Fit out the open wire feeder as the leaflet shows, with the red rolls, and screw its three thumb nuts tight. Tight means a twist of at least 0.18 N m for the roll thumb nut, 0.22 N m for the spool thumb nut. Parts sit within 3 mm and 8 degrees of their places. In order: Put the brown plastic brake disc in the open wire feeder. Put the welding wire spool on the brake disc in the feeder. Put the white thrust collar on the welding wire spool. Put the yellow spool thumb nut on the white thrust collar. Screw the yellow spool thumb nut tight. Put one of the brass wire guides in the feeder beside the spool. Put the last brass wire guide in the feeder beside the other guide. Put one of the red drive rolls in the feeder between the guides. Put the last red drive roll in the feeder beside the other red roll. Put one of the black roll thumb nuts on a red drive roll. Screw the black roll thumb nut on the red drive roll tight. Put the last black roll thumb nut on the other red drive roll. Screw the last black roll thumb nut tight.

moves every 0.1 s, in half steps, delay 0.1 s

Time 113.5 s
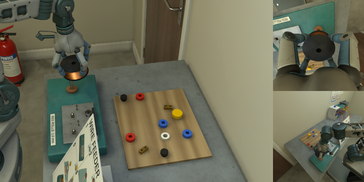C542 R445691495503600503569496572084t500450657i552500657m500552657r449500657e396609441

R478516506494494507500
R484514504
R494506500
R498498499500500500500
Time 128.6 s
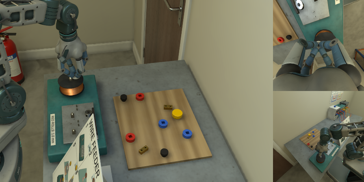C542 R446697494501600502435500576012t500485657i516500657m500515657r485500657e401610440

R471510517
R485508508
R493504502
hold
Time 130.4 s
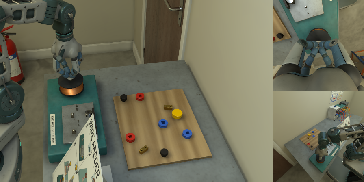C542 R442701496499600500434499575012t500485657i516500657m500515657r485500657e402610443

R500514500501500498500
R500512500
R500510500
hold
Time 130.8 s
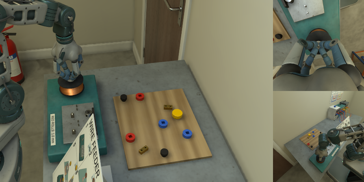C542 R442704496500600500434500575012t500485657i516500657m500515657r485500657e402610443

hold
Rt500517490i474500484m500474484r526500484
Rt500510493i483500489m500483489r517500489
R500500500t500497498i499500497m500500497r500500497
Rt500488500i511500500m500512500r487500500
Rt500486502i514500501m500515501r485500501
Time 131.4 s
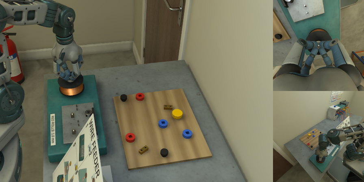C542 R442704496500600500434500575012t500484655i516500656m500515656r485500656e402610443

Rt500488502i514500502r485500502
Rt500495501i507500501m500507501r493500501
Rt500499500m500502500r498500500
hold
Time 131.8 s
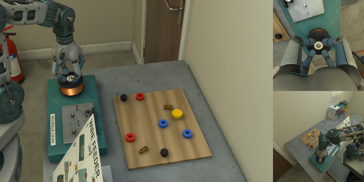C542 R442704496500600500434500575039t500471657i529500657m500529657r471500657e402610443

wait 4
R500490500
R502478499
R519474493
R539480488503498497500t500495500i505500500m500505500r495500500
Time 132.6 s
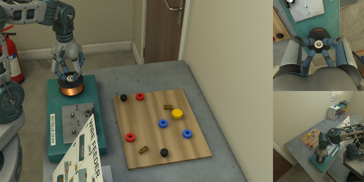C542 R444700495500600501433500575040t500471657i529500657m500529657r471500657e402610442

R556490484511494490500
R565498480517490484500
R571502476518490478500e492500469
R573506474520490472500m500501500e487500470
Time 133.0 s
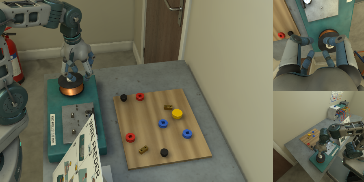C542 R457700492510599511429499571049t500466657i534500657m500534657r466500657e403610437

R571508476518488470500e487500470
R570510477519488468500
R568510479517490467500
R563512480515492467500
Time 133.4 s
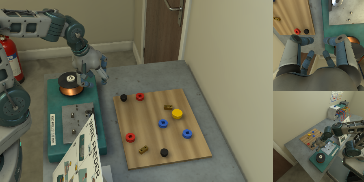C542 R472702488529592525424506565049t500466657i534500657m500534657r466500657e402610431

R562512479511492468500
R562512479506494471500
R570514479500492477500
R576516479494492484500
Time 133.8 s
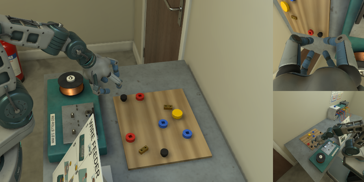C542 R488704484546583531423520560050t500466657i534500657m500534657r466500657e407610430

R587518476492490485500
R592520475489490487500
R596522474487490488500
R596522474486490490500
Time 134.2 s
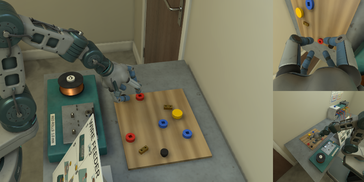C542 R505708479551582528421530553050t500466657i534500657m500534657r466500657e422610433

R585518477485492494500
R572514480485492500500
R569514483483492510500
R574516480479492517500
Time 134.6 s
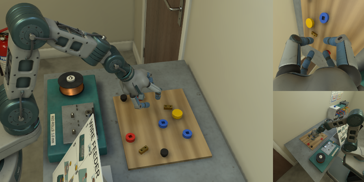C542 R522712474548585522418535544050t500466657i534500657m500534657r466500657e437614435

R574516480479492523500
R571514484481490524500
R564512484486492521500
R558512485492496514500
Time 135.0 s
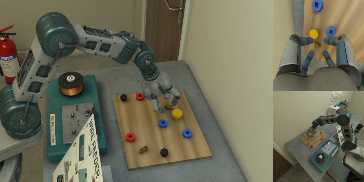C542 R536715470532594512410526534050t500466657i534500657m500534657r466500657e455623437

R542508489496498507500
R527504493
R513502497
hold
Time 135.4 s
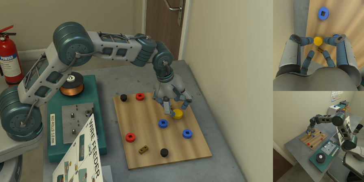C542 R542716469528595510409524533050t500466657i534500657m500534657r466500657e461628437

hold
hold
hold
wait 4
R504502501499500504500
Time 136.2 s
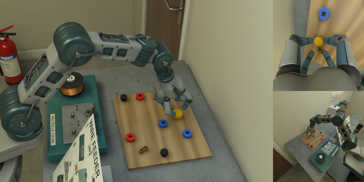C542 R543716469529595511409524533050t500466657i534500657m500534657r466500657e461628437

R506506502498500508500
R512512503496500515500
R515516504492500523500
R517520507490500528500
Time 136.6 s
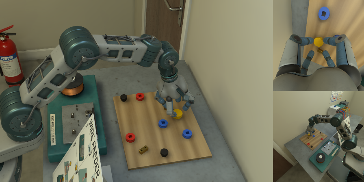C542 R544718469519598507407515532050t500466657i534500657m500534657r466500657e468635439

R517520507490500528500
R512518503492500523500
R504516501493500517500
R500520500
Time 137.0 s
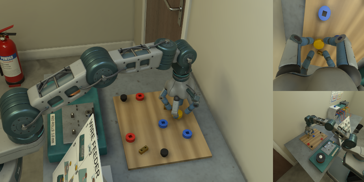C542 R546723470501600500405501532050t500466657i534500657m500534657r466500657e478655442

R502526501499500504500t500505500i495500500m500495500r505500500
R502524501
R500520500t500505500r505500500
R500512500t500505500i495500500m500495500r505500500
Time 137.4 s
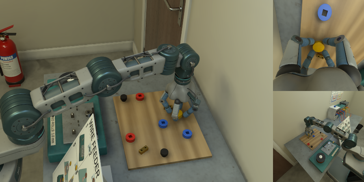C542 R546727470500600500405500532041t500470657i530500657m500530657r470500657e480660442

Rt500505500i495500500m500495500r505500500
Rt500505500i495500500m500495500r505500500
R500500500t500502499i498500499m500497499r503500499
Rt500505497i493500496m500492496r508500496
Rt500508496i487500494m500487494r513500494
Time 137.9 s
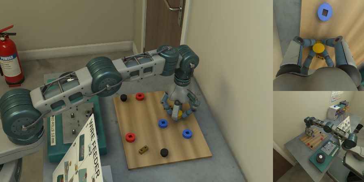C542 R546727470500600500405500532036t500473658i528500658m500528658r472500658e480660442

Rt500509496i486500494m500486494r514500494
hold
hold
R500488500
R496476501
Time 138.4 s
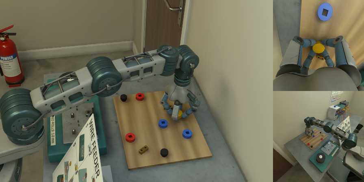C542 R546728470500600500405500532034t500474657i527500657m500527657r473500657e480660442

R482466504501498496500
R466462510502496492500
R454464510506494487500e434386507
R448470509509490482500
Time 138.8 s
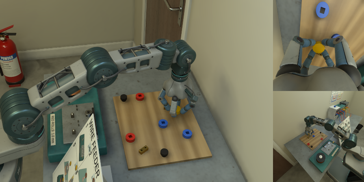C542 R542721471504600502405503530034t500474657i527500657m500527657r473500657e472642442

R441474513511486476500
R432474513512486472500
R428474512512486470500
R425476515512484470500
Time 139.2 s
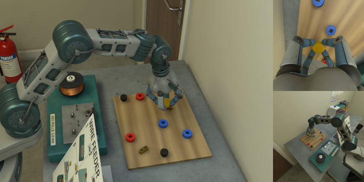C542 R530715474522597512404519522034t500474657i527500657m500527657r473500657e452622440

R426478513512484470500
R425480515512484470500
R425482515511484474500
R430484514511484476500
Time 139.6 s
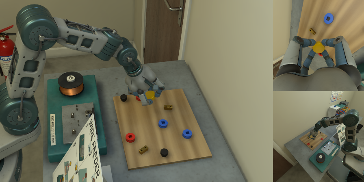C542 R513709478543587526410541513034t500474657i527500657m500527657r473500657e432612435

R432484515507486483500
R432482515503486490500
R420480520499482496500e427494487
R411478522496480499500
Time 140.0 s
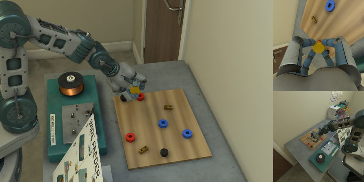C542 R501706481548582533413549506034t500474657i527500657m500527657r473500657e417610432

R406476525493478502500
R409478523493478504500
R418482519492482506500
R429484518492484508500
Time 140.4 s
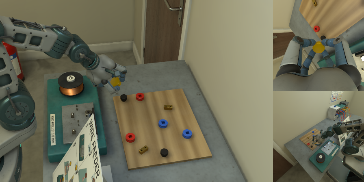C542 R481701486542583536413548490034t500474657i527500657m500527657r473500657e402610426

R439488519488486515500
R448490517480486520500
R450490518475486524500
R448490517474488526500
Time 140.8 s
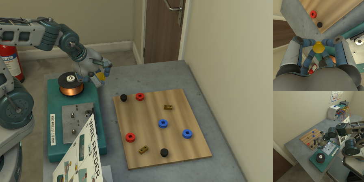C542 R468699489530590531410538477034t500474657i527500657m500527657r473500657e400610427

R446490516474488526500
R444490516473486524500
R445492518473486524500
R445496518473488522500
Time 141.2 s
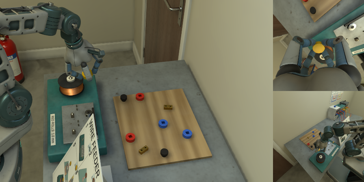C542 R455697493509599513409514461034t500474657i527500657m500527657r473500657e403610433

R448500517477490517500
R446502515484492512500e496500532
R456506511492494508500
R471510509
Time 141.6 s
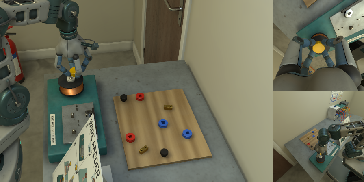C542 R444697495500600501411500455034t500474657i527500657m500527657r473500657e404610439

R486508505
R496504501
hold
hold
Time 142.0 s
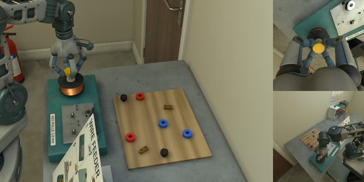C542 R442698496499600501411500455034t500474657i527500657m500527657r473500657e403610440

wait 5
R502502501
R504504499
R502506501
R498506499
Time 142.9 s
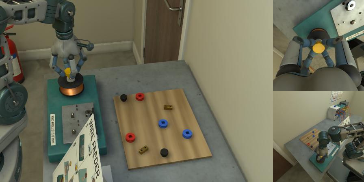C542 R443699496499600501411500455034t500474657i527500657m500527657r473500657e404610440

R496504501
R498504501
R498504499
R500504500
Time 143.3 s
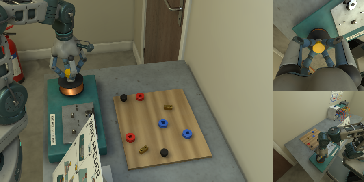C542 R442700496499600501411500455034t500474657i527500657m500527657r473500657e404610440

R500504500
R500506500
hold
hold
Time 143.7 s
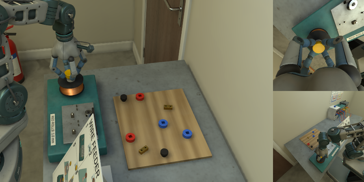C542 R442701496499600501411500455034t500474657i527500657m500527657r473500657e404610441

R500502500498544499500
R501502498498588499500
R501502498500610500500
R501502498500612500500
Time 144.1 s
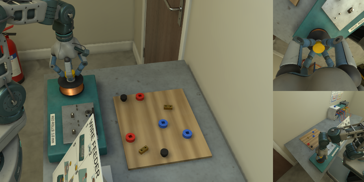C542 R442701496500600500400500503034t500474657i527500657m500527657r473500657e402610442

R500502500500612500500
R500502500500612500500t500507497i488501495m500486494r514501494e479502517
R500502500500612500500
R498502499498612499500
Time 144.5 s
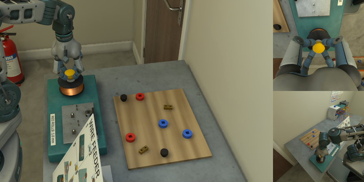C542 R442701496500600501441500580034t500474657i527500657m500527657r474500657e398610445

R500502500500610500500
R500502500500610500500
R500500500500610500500
R500502500500610500500
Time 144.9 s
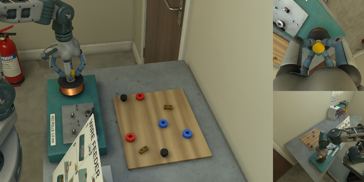C542 R442701496501600500506500600034t500474657i527500657m500527657r474500657e396610447

R500500500500610500500
R500500500500610500500
R500500500500610500500
R500500500502610501500e488502513
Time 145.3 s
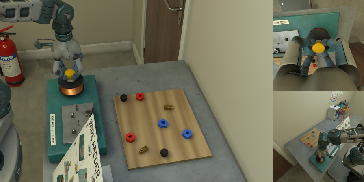C542 R442701496501600499576500565034t500474657i527500657m500527657r474500657e394610448

R500500500502610501500
R500500500500610500500
R500500500500610500500
R500500500500610500500
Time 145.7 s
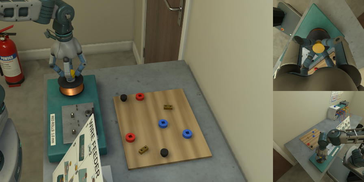C542 R442701496500600499600500491034t500474657i527500657m500527657r474500657e392611450

R500500500500608500500
R500500500500608500500
R500500500500610500500
R500500500502610499500
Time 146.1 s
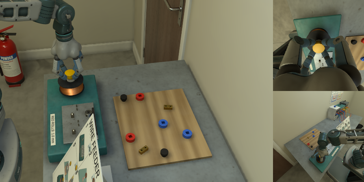C542 R442701496499600499556500417034t500474657i527500657m500527657r474500657e392611451

R500498500501610498500
R500498500500610500500
R502500501500610500500
R502498501502602501500
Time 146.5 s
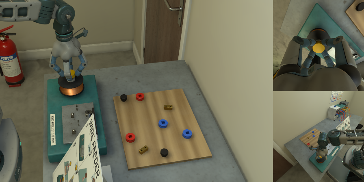C542 R442701496499600500489500401034t500474657i527500657m500527657r474500657e391612452

R500498500501566498500
hold
R500498500500504500500
hold
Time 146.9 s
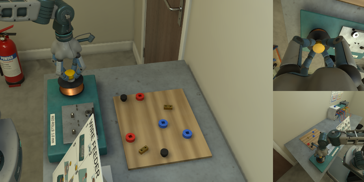C542 R442701496500600500461500408034t500474657i527500657m500527657r474500657e390612452

hold
hold
R500498500500502500500t500504499i494500498m500493497r507500497
R500498500500504500500t500501500i499500500m500499500r499500500
R500498500500500500500t500498500i502500500m500502500r498500500
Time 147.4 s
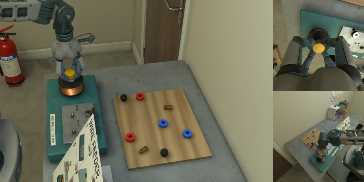C542 R442701496499600500460500408035t500473657i527500657m500528657r473500657e390612452

R500500500501488498500t500496500i504500500m500504500r496500500
R500500500501448498500e494502500
R499500498500410500500t500497500
R499500498500390500500r498500500
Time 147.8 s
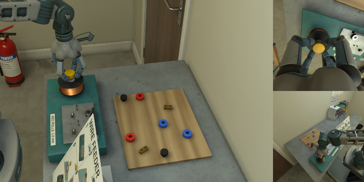C542 R442701496500600500483500401042t500470657i531500657m500531657r470500657e390612452

R502500499500388500500t500498500i501500500m500501500r498500500
R500500500500386500500i501500500m500501500
R498500499500386500500i501500500
R500500500500386500500i501500500
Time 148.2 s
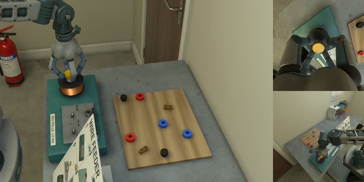C542 R442701496500600501561500420046t500468657i532500657m500532657r468500657e391611451

R500500500498386499500
R500500500498386499500e504500501
R500500500500388500500
R500500500499388502500
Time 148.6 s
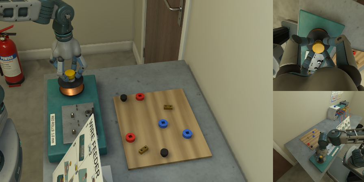C542 R442701496500600500600500491046t500467657i533500657m500532657r467500657e392611450

R501500498499386502500
R501500498500386500500
R500500500500386500500
R500498500500388500500e507498496
